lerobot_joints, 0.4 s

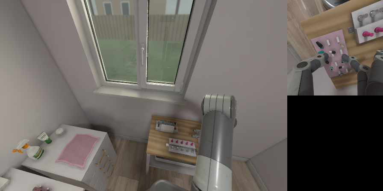R joints -5 49 -34 100 25 51 -139, 587 -190 83, 0 2 -100, 22 97 1, 40, tips 0 -33 176, 30 123 159, 0 31 178, -30 123 158. Torso joints 769. Base. Camera 20 186 892, 74 28 -62, 35 -94 0
{"j1.pos": -5.4, "j2.pos": 49.0, "j3.pos": -33.9, "j4.pos": 99.7, "j5.pos": 25.0, "j6.pos": 51.4, "j7.pos": -139.0, "grip.pos": 27, "thumb_x.pos": 0.0, "thumb_y.pos": -32.7, "thumb_z.pos": 175.6, "index_x.pos": 30.3, "index_y.pos": 122.6, "index_z.pos": 158.9, "middle_x.pos": 0.0, "middle_y.pos": 31.0, "middle_z.pos": 178.1, "ring_x.pos": -30.3, "ring_y.pos": 123.3, "ring_z.pos": 158.3, "t1.pos": 769.4, "forward.pos": 0.0, "left.pos": 0.0, "turn_left.pos": 0.0}

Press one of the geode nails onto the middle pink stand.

{"j1.pos": -4.0, "j2.pos": 55.2, "j3.pos": -33.9, "j4.pos": 89.5, "j5.pos": 23.9, "j6.pos": 55.2, "j7.pos": -137.9, "grip.pos": 27, "thumb_x.pos": 0.0, "thumb_y.pos": -32.9, "thumb_z.pos": 175.6, "index_x.pos": 30.3, "index_y.pos": 125.3, "index_z.pos": 156.3, "middle_x.pos": 0.0, "middle_y.pos": 31.4, "middle_z.pos": 178.1, "ring_x.pos": -30.3, "ring_y.pos": 125.5, "ring_z.pos": 156.7, "t1.pos": 768.4, "forward.pos": 0.1, "left.pos": 0.0, "turn_left.pos": 0.0}
